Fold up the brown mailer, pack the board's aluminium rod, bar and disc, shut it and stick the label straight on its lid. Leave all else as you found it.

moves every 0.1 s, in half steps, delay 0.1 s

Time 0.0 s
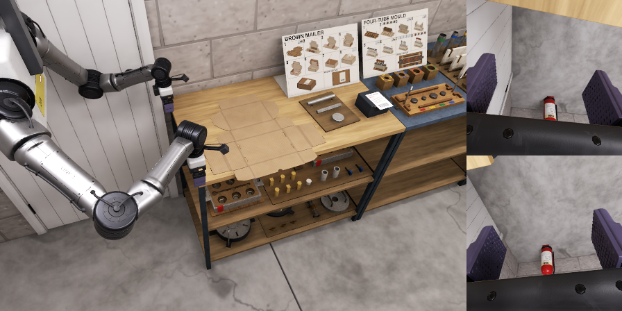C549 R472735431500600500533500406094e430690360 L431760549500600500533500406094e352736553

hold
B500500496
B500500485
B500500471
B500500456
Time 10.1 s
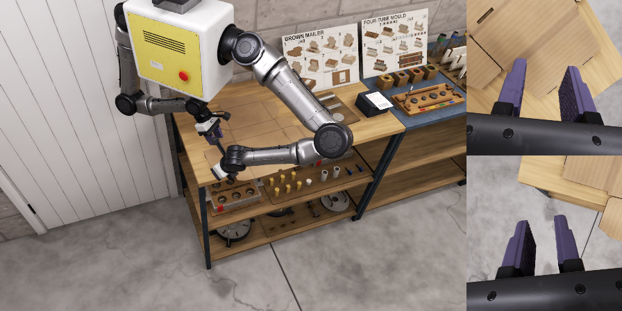C549 R496765457464587535570500572024e577686423 L492766501542588478454500411038e395746538

B548452580
B543452578
B537452575
B532452573
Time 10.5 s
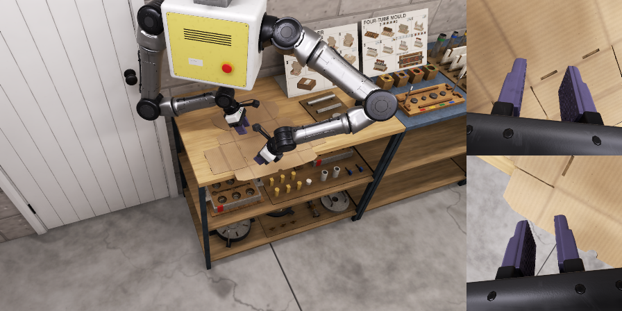C549 R535765475457587525551500586024e622686463 L520766517546588489477500403038e418746531

B528454571
B524456568
B520459565
B516462561
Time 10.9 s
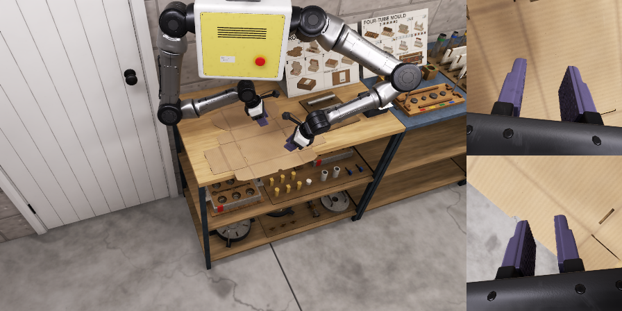C549 R564765492453587516531500595024e653686500 L541766530547588499498500400038e439746523

B512464557
B509467554
B508471550
B506475546
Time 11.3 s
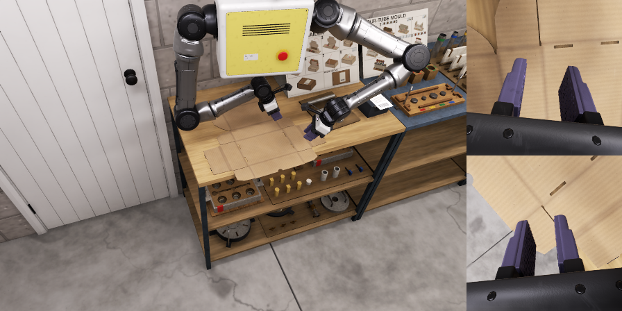C549 R584764506451587507515500599024e671686531 L556766540547588506515500401038e456746516

B504478542
B503480537
B502483532
B501486527
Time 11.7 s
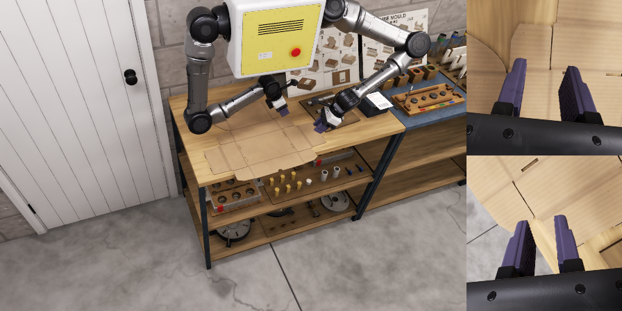C549 R596765517450587501503500600024e679686553 L563766547545588512526500404038e468746510

B500489523
B500492518
B500495513
B500497508
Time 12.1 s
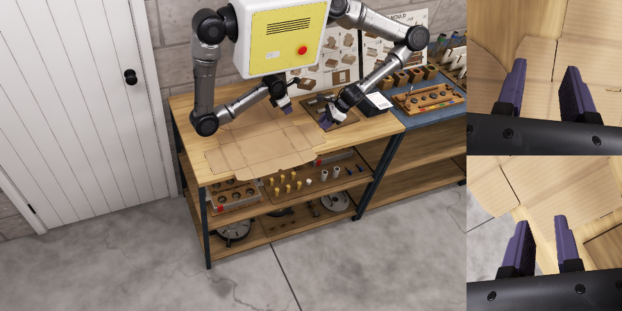C549 R601765522450587498496500600024e682686564 L566766549544588515533500405038e475746507

hold
hold
hold
hold
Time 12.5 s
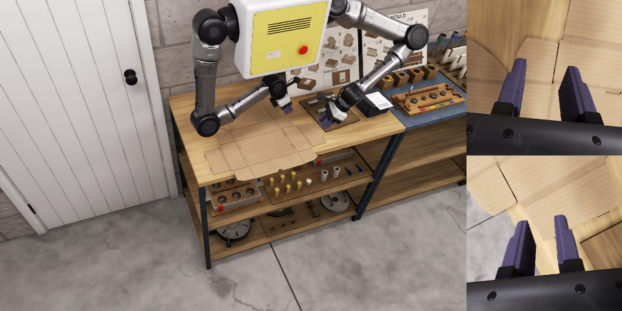C549 R601765523450587498495500600024e682686566 L566766550544588515534500406038e476746506

hold
L488500471502500502500
L474500439505498503500
L462502410507498505500
L458502399509496507500
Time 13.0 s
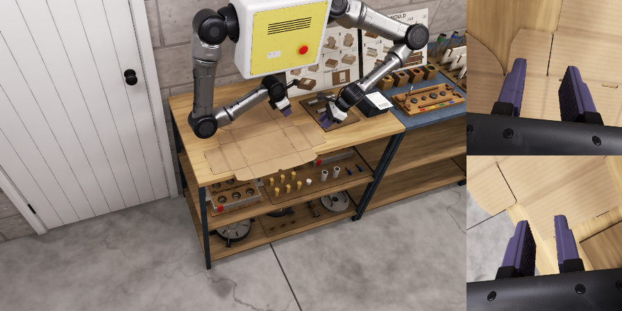C549 R601765523450587498495500600024e682686566 L564766544543589517534502406038e472745501

L457502393511496509500
L459502389514496510500
L459504389514496512500e452448428
L461504388514496512500e457446435
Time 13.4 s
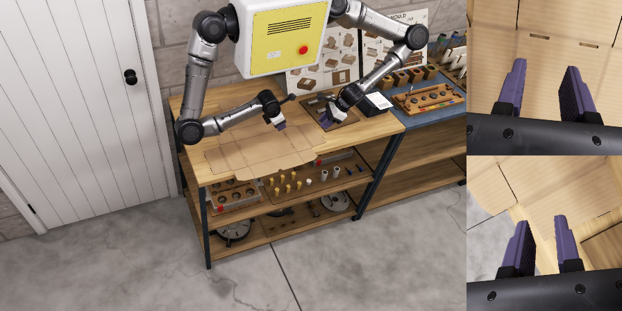C549 R601765523450587498495500600024e682686566 L555767521537589526536511407038e461735483

L463504390516494512500e465446438
L465506390516494516500e474448443
L465508390519494518500e487452447
L467510389523492521500e499458452
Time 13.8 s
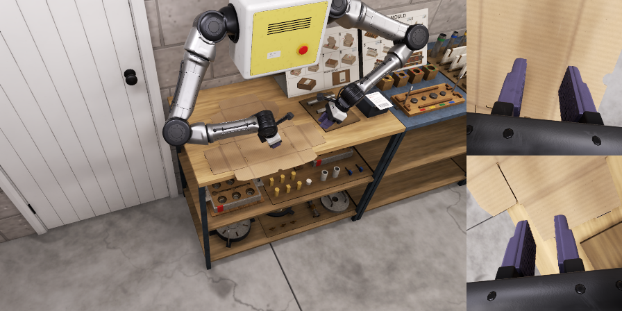C549 R601765523450587498495500600024e682686566 L546768497527589537538525411038e453724470

L469512389528490526500e520468455
L471514393532490530500
L478520410537488533500
L482524430539486537500
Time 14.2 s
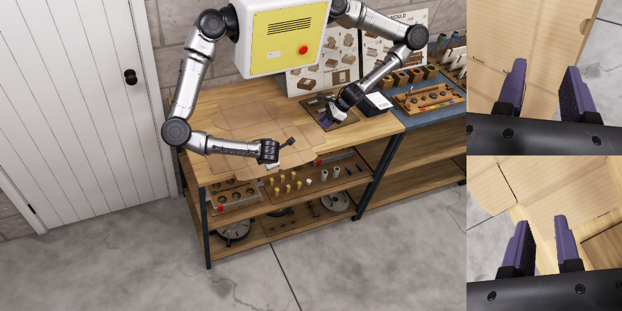C549 R601765523450587498495500600024e682686566 L539770473508583556536549421038e457716460

L488528459539486537500
L494532483537486535500
L506544503532488530500
L518556514526490525500
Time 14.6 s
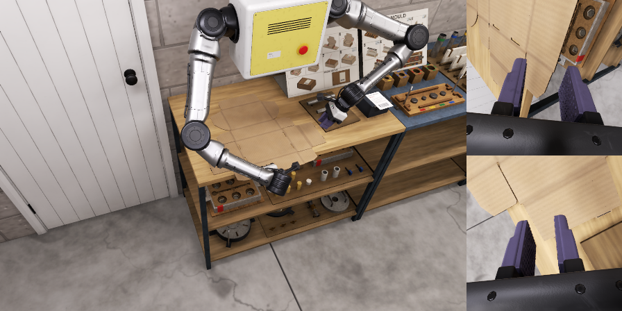C549 R601765523450587498495500600024e682686566 L536776462482561577526578444038e475716455

L521558521521492521500e604516522
L519550520517494518500
L511530509507496509500
hold
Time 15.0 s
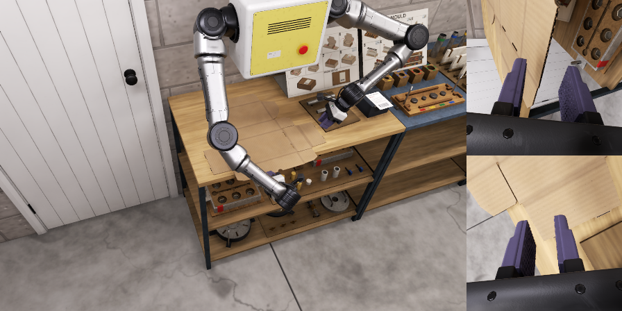C549 R601765523450587498495500600024e682686566 L541787465469543585516590460038e497720460

L498502500
hold
hold
hold
